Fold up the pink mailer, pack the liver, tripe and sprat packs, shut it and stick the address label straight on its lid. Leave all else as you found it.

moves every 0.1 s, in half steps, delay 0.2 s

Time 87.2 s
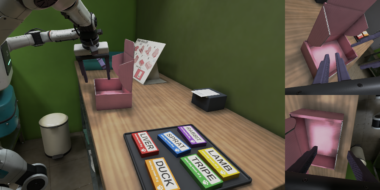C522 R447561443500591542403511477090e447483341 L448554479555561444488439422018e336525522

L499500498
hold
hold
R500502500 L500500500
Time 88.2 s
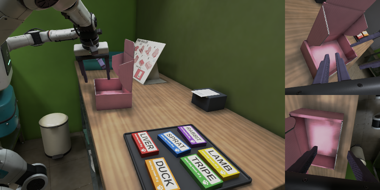C522 R447561443500591542404512476090e447483341 L447554479556561444489439422018e336525522

B500500516
hold
L503500499
hold
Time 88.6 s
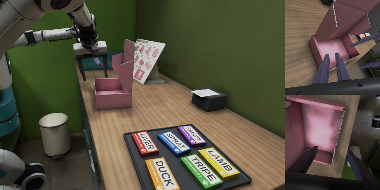C522 R443561450498591542405512470090e450483349 L440554486559561448494439421018e326525521

hold
hold
R529506457494500498476 L483500526
R557512412489502494500 L466500552
R567514396487502494500 L459500560
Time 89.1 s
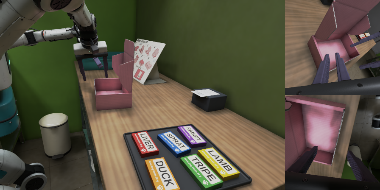C522 R443561450498591542405512470090e450483348 L441554486559561448494439421018e327525521

R566514398485502493500 L461502554
R566516398483502494500 L476502534
R567516396483500494500
R569516395483500494500e509550436
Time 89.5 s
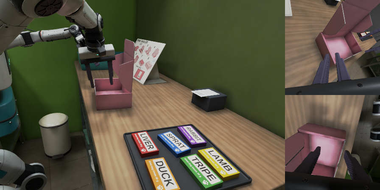C522 R457564430502594535405513470066e451487332 L433554498559561448494439421018e320527522

R569514397481502494500e513562441
R571514397477502492500e511556455
R572514398473502493500e510544472
R572514400466502495500e510528491
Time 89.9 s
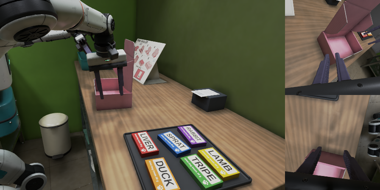C522 R471567407506597523406513469066e453498318 L432554499559561448494439421018e319527522

R574514400462500494500e508508509
R576512401456500494500e511502523
R577512403451500494500e518502535
R569524415453500495500
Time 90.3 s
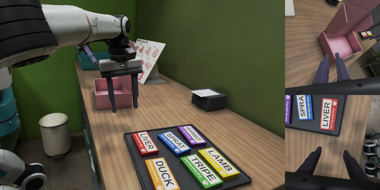C522 R485569388509599504406510467066e454504314 L432554499559561448494439421018e319527522

R557532433460500495500
R532522460476500496500
R511508487
R503500499498498499500
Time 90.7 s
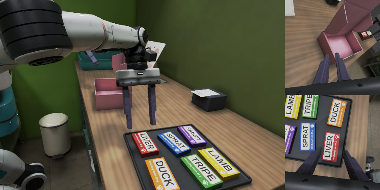C522 R500574368512595471406501465066e458505321 L432554499559561448494439421018e319527522

hold
hold
hold
hold
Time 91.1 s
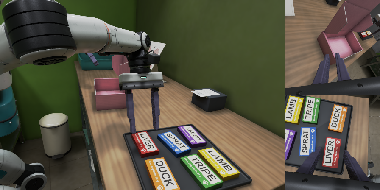C522 R503576365513593465407500464066e459505322 L432554499559561448494439421018e319527522

R498498499
R496496499
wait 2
R502532501500502500500
R504560501500504500500
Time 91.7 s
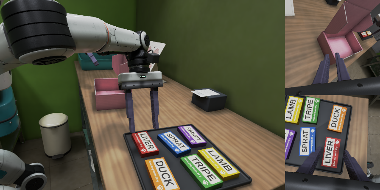C522 R502575365513593465407500464066e458505322 L432554499559561448494439421018e319527522

R502562501e513534500
R500544500
R500524500
hold
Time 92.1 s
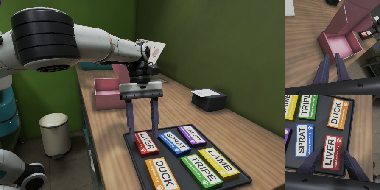C522 R502585365512593464406500466066e460510323 L432554499559561448494439421018e319527522

hold
hold
R500500500500500500497
hold
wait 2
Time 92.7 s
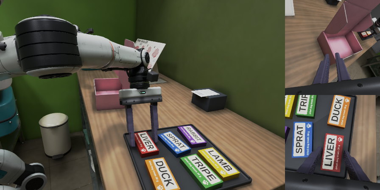C522 R502588365513593465406500466066e461511323 L432554499559561448494439421018e319527522

R500500500500500500497
hold
R500498500500500500497
hold
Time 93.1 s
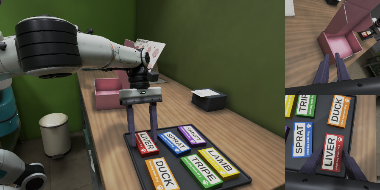C522 R502588365513593465406500466060e461511323 L432554499559561448494439421018e319527522

R500500500500500500497
hold
R500500500500500500497
hold
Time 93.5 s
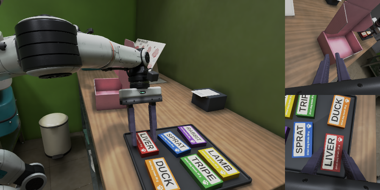C522 R502587365513593465406500466055e461511323 L432554499559561448494439421018e319527522

R500486500
R500460500
R492436512500492500500
R478426533503480499500
R459438558503466499500
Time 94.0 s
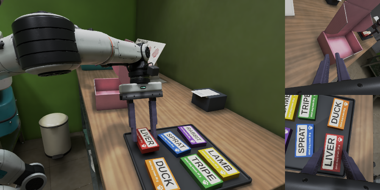C522 R502584365513593465406500466054e460510322 L432554499559561448494439421018e319527522

R443464582502450501500
R433482598502442501500e499472534
R429488603503440499500e499472540
R429488603504438499500e500476544
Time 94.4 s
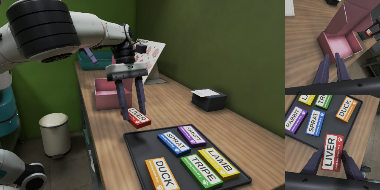C522 R492571380523593472421501439054e459505324 L432554499559561448494439421018e319527522

R429488603504438501500e499478546
R429488605504440501500e499480552
R426488606504440501500e498482556
R428488607504440501500e497484558
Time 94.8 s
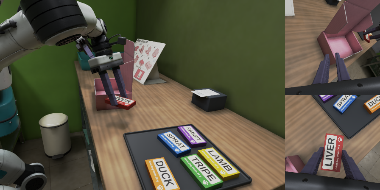C522 R477568403534593488458503409054e459499334 L432554499559561448494439421018e319527522

R433488606504442499500e495488564
R440490610504448499500e493490571
R448492616502454501500e487492582
R464494619498462499500
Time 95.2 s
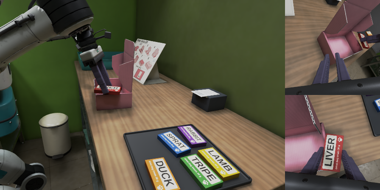C522 R463565423536593503496505400054e458495348 L432554499559561448494439421018e319527522

R482496623497474497500
R498506620497484495500
R511520611496492494500
R516544584
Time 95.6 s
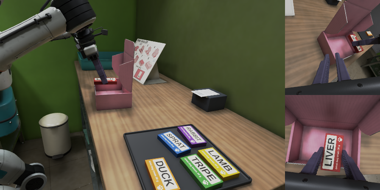C522 R454564453534593512526502404054e454494370 L432554499559562448494439421018e319527522

R518576542501500498500
R518572510
R511536499
R503508499
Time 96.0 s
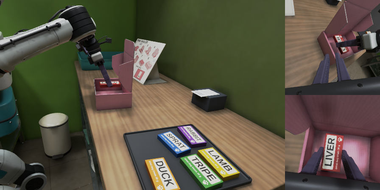C522 R457576467536593510529499404054e449502387 L432554499559561448494439421018e319527522

R501500498500500500500
hold
hold
hold
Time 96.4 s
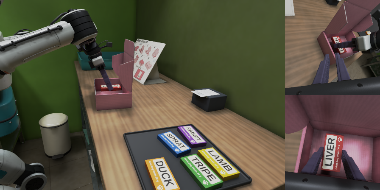C522 R458579467536593511529500404054e450504387 L432554499559561448494439421018e319527522

R502524501
R502548501
R500548500
R498532499
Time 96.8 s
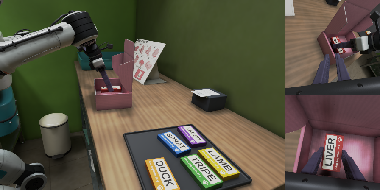C522 R458581467536593511529500404054e451505388 L432554499559561448494439421018e319527522

R498514499
hold
hold
R500500500500500500511
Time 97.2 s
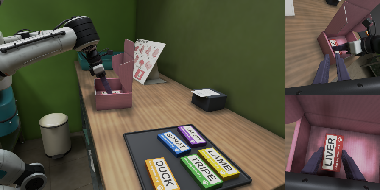C522 R458588467536593511529500404054e451508389 L432554499559561448494439421018e319527522

hold
hold
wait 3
R498478499
R496438499
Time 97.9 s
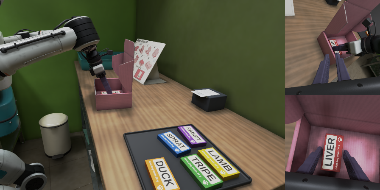C522 R458588467536593511529500404065e451508389 L432554499559561448494439421018e319527522

R494404492
R493388483e487442475
R505408455
R523454413
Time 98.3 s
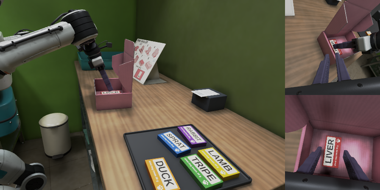C522 R457576466536593511529500404065e450503386 L432554499559561448494439421018e319527522

R539490384
R543504377
R543508377498504499500
R547510379498508499500
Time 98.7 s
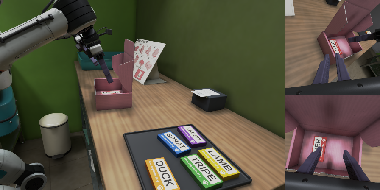C522 R461563450536593511529501404065e455495369 L432554499559561448494439421018e319527522

R553510381498512499500e509514387
R560510383497518497500
R565508389497526497500
R570508393495532496500
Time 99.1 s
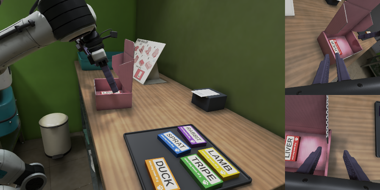C522 R471565423537592510524501403065e460498342 L432554499559561448494439421018e319527522

R576508395496540494500
R581508398496546492500e492516455
R584508400494550492500e494512468
R588508403494554492500e498514480
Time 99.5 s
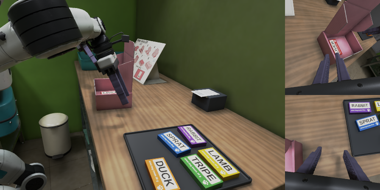C522 R486567399541591499501498400065e459504325 L432554499559561448494439421018e319527522

R588508403494556492500e500514487
R588508401495556490500e502512494
R586506402493556489500e504510501
R586506402495556490500e509510511
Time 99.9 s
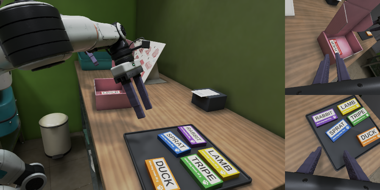C522 R503568380542589482467496406065e458507319 L432554499559561448494439421018e319527522

R587506405495556490500e511510518
R585508404495554490500e515508530
R578514412495550490500e518510540
R570526422494546492500
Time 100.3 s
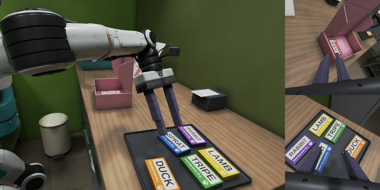C522 R524570356533585460426497432065e459510320 L432554499559561448494439421018e319527522

R550526445496532492500
R525514477497514495500
hold
hold
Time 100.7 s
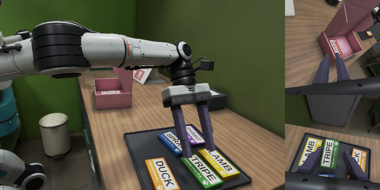C522 R537574340522583448409499459065e463513329 L432554499559561448494439421018e319527522

hold
hold
R499530502
R499558502500502500500
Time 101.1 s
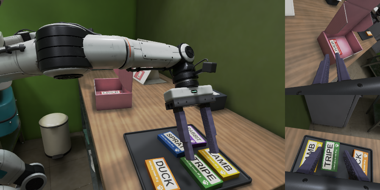C522 R539575338522582447408500462065e463514330 L432554499559561448494439421018e319527522

R502560501e506532500
R502542501e503526497
R498524499
hold
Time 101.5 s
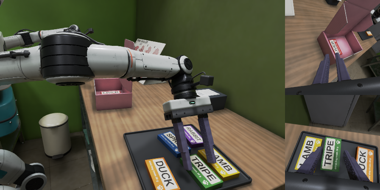C522 R539584338522582447407500462065e465518330 L432554499559561448494439421018e319527522

hold
hold
R499522497499498508497
hold
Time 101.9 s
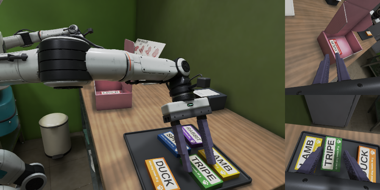C522 R539584339524581447407503463065e464519329 L431554499559561448494439421018e319527522

hold
hold
R498522499499500508497
R496522499
R494522498501500509497
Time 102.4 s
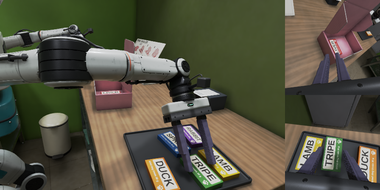C522 R540584339525581447407504462060e465519329 L431554499559561448494439421018e319527522

hold
R495522496499498510497
hold
R492522497499500510497
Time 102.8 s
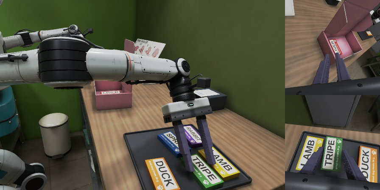C522 R540584339525581447407504463058e465519329 L431554499559561448494439421018e319527522

hold
R493518496
R493494496
R490466499499498508500
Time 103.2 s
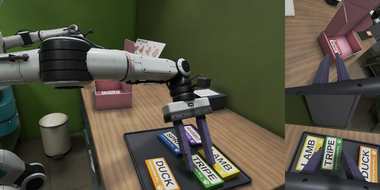C522 R540584339525581447407504463054e465519329 L431554499559561448494439421018e319527522

R478436516500490506500
R456426536498482506500 L497498501
R433450555498470506500
R414478572498462506500
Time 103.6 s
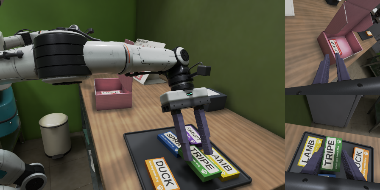C522 R536575341524582448409500458054e463516327 L432554499559561448494439421018e319527522

R404488577498460506500
R403490581498458506500e490484486
R402490583498458506500e494480500
R400492583497458508500e497480509
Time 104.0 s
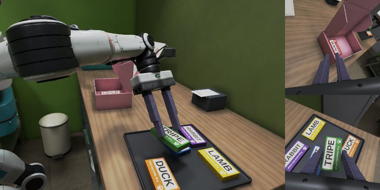C522 R517569357536582455425496434054e460512320 L432554499559561448494439421018e319527522

R401492581497458508500
R402492583497458508500
R402490585497458508500
R400492584497458508500e502468549
